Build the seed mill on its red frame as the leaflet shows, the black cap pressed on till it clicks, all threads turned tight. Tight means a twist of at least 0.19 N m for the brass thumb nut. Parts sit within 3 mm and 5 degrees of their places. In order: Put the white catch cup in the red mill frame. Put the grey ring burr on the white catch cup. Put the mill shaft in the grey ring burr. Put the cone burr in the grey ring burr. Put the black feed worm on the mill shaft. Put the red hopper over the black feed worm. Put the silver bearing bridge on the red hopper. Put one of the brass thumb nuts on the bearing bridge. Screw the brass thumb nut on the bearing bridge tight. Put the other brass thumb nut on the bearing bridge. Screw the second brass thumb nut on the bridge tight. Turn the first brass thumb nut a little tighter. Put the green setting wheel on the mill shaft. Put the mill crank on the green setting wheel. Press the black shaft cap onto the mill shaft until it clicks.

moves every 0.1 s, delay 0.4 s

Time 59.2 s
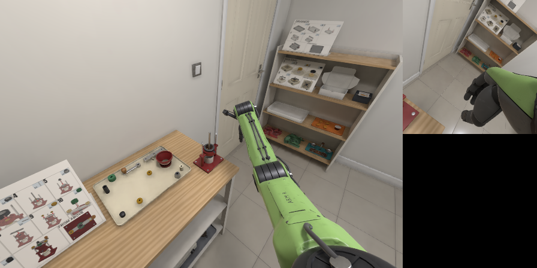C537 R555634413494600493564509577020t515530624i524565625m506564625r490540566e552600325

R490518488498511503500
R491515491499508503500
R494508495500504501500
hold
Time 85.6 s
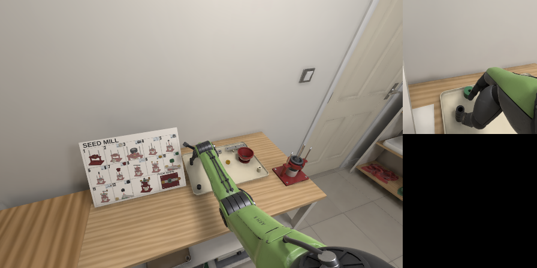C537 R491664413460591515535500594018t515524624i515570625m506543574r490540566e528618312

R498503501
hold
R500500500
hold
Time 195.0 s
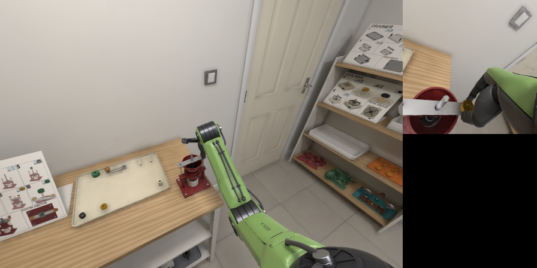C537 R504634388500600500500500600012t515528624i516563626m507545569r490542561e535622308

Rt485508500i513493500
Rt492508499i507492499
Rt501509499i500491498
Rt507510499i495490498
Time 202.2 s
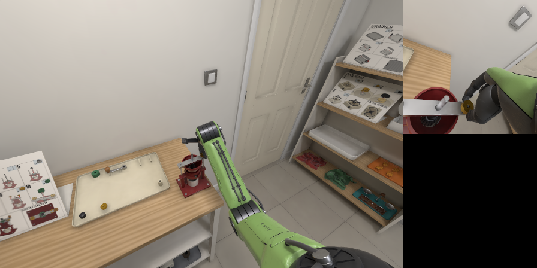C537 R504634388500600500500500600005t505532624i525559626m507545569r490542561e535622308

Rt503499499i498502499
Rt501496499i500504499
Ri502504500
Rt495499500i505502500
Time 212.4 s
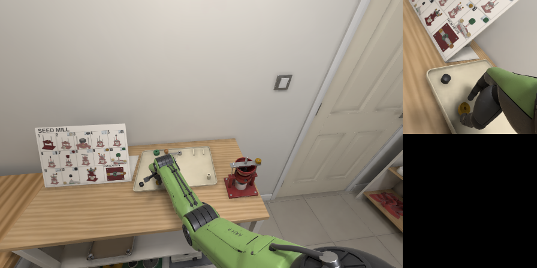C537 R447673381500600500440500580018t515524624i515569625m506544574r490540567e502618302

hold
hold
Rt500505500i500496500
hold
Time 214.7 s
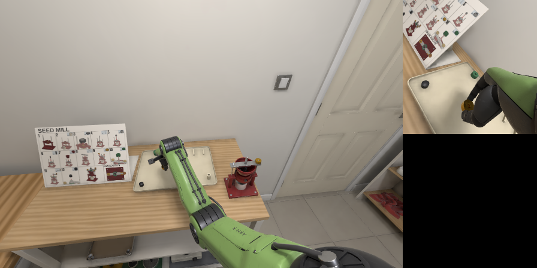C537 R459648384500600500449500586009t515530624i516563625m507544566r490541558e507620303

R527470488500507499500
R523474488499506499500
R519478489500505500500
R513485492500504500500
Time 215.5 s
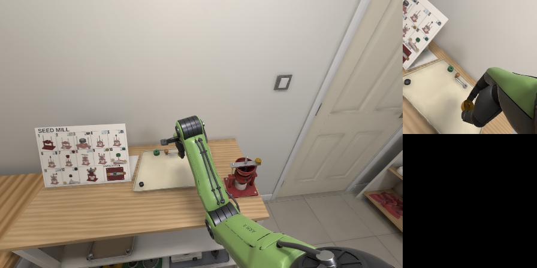C537 R481621376499600501468499595009t515530624i516563625m507544563r490542556e517621306

B500500496
B500500484
B500500466
R502500500 B500500450
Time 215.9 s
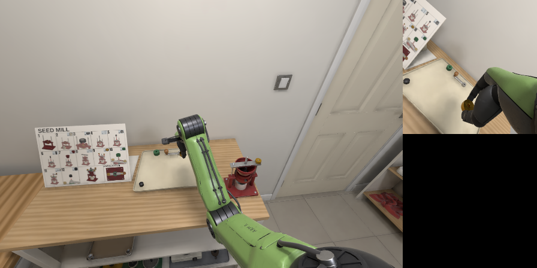C537 R482621376500600500469500595009t515530624i516563625m507544563r490542556e518621306

B500500440
B500500434
B500500434
R500500499 B500500440
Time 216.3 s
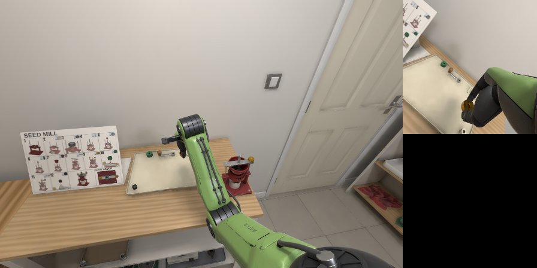C537 R482621376500600500469500595009t515530624i516563625m507544563r490542556e517621307

B500500450
Rt503513496m500501500r500501500 B500500465
R499499500 B500500483
hold
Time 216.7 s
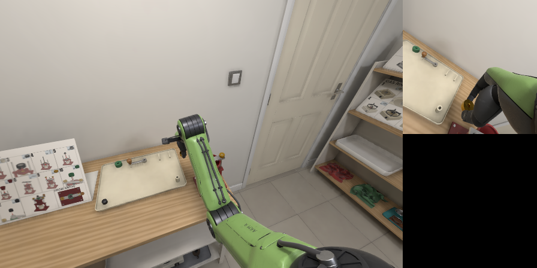C537 R482621376500600500469500595009t515530624i516563625m507544563r490542556e516621307

R498500500
hold
hold
hold
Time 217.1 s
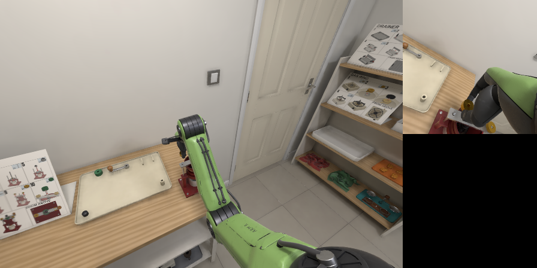C537 R482621376500600500469500595010t516530624i516563625m507545563r490543556e518621306

R499508500501499500500
R498516500502498500500
R499519499
R500515499501499500500
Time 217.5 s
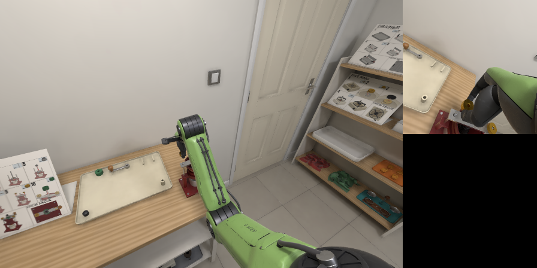C537 R482621376500600500469500595010t516530624i516563625m507545563r490543556e518621306

R500509500
R500503500
hold
Rt501513496
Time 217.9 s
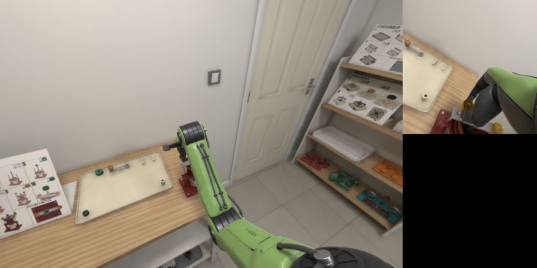C537 R482627376500600502467498594010t516530624i516563625m507545563r490543556e519624303

hold
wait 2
R501500500
hold
hold
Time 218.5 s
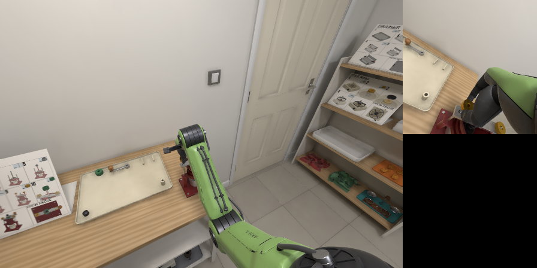C537 R482628376500600502467498594010t516530624i516563625m507545563r490543556e520625302

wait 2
R499501499
R499502499
R499502499t500513497
R499502500
R500503500
R500504500
R500504500
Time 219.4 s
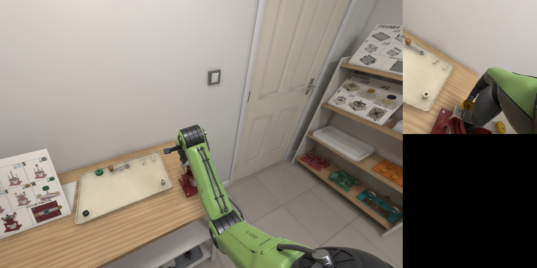C537 R482629376500600502467498594010t516530624i516563625m507545563r490543556e520625302

R500504500
R500505500
R500505500
R500505499
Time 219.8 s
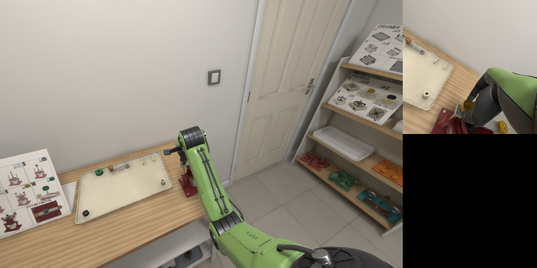C537 R482630375500600502467498594010t515530624i516563625m507545563r490543556e520626301

R500503499
R500501500
hold
hold
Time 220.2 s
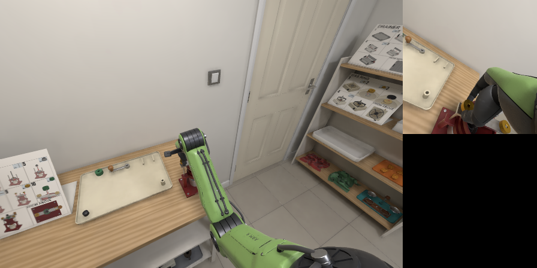C537 R482632376500600502467498594010t515530624i516563625m507545563r490543556e521626300

Rt501504499i501496499m500500501r500500501
Rt500496500i500504500m500500502r500499502
Rt498495500i501505500m500500503r500499503
Rt493497500i506502500m500500503
Rt488502500i512498500r500500502
Rt486507500i514494500m500500502
Rt490508500i509493500r500500502
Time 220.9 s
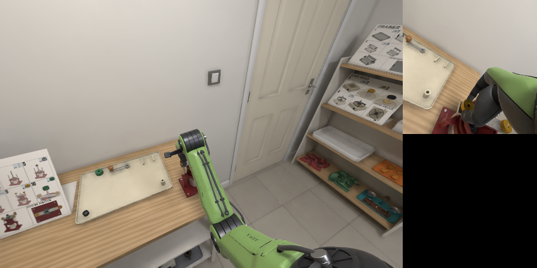C537 R482633376500600502467498594011t515529624i516565625m507545564r490543557e521627300

Rt498509500i502492499m500500502
Rt506510499i496490498
Rt509510499i494489497
Rt509506499i495493498
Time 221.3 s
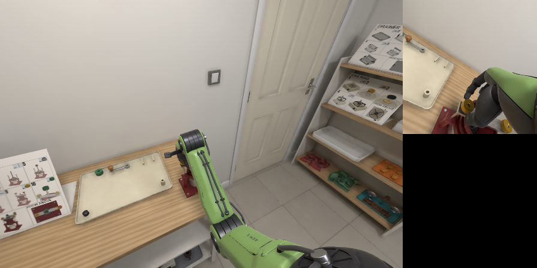C537 R482633375500600502467498594012t504528624i527565625m507545567r490542559e521627300

hold
Rt509505499i495494497m500500501r500500501
Rt510505499i494494497
Rt511506498i493494497
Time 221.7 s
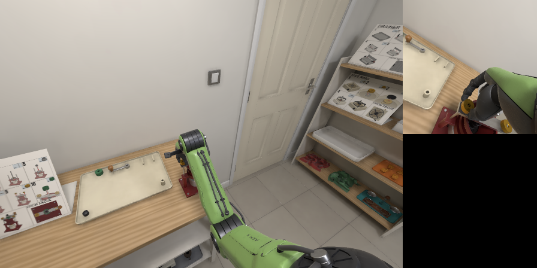C537 R482633375500600502467498594001t502536624i529558625m507545569r490542561e521627300

Rt512507498i493493497
Rt512508497i494492497
Rt511510497i495491497
Rt510511497
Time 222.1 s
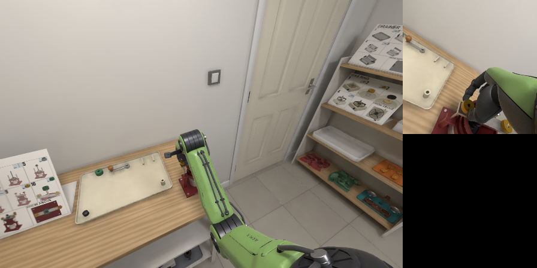C537 R482633375500600502467498594005t504533624i525561625m507545570r490542562e521627300

Rt505500500i498501500
Rt503497500i499504500
Rt502497500i500504500
Rt497498500i504502500
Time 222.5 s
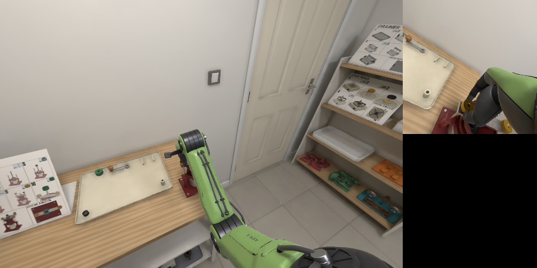C537 R482633375500600502467498594011t512529624i516564625m507545570r490542562e521627300

Rt489501500i510499500
Rt485505500i514495500
Rt486508499i512493499
Rt494509499i506492499
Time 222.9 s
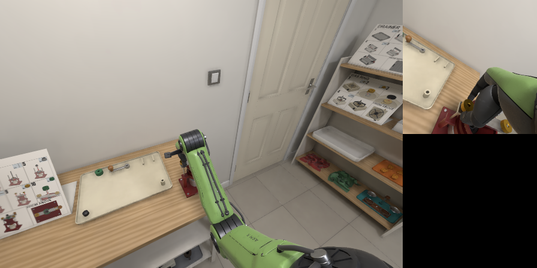C537 R482633375500600502467498594015t516526625i515567625m507545570r490542562e521627300

Rt502510499i498491498
Rt508510499i494490498
Rt510507500
Rt509506500
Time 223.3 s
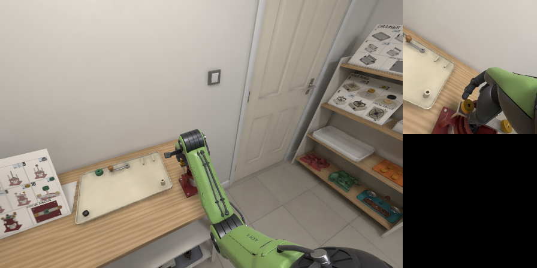C537 R482633375500600502467498594008t500531624i530562625m507545570r490542562e521627300

Rt510505499i496493497
R500501500t510506499i494493497
Rt510506498i493494497
Rt511507498i493493497
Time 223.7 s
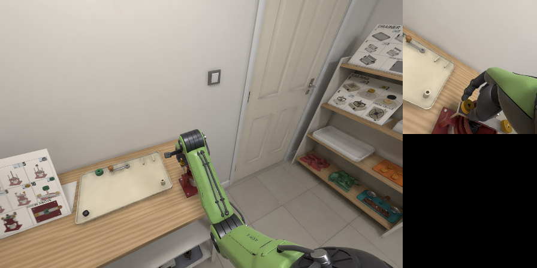C537 R482633376500600502467498594002t502535624i528559625m507545570r490542562e521627300

Rt511508497i494492497
Rt511509497i495491497
hold
Rt504500500i497500500
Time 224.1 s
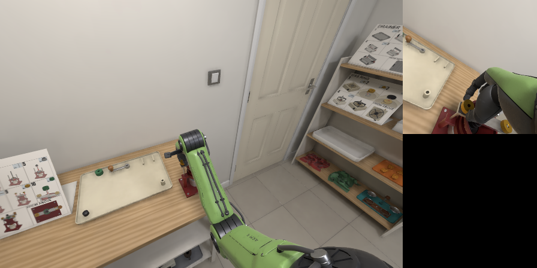C537 R482633376500600502467498594007t506532625i523562625m507545570r490542562e521627300

Rt503498500i499503500
Rt502496500i499505500
Rt499497500i501503500
Rt492499500i507501500
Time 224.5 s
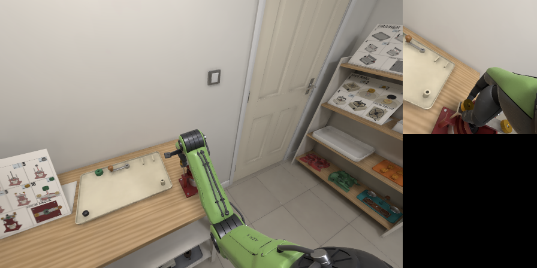C537 R482633375500600502467498594010t514530624i516563625m507545570r490542562e521627300

Rt486503500i513496500
Rt485507500i514493500
Rt491508499i509492499
Rt499509499i501492498
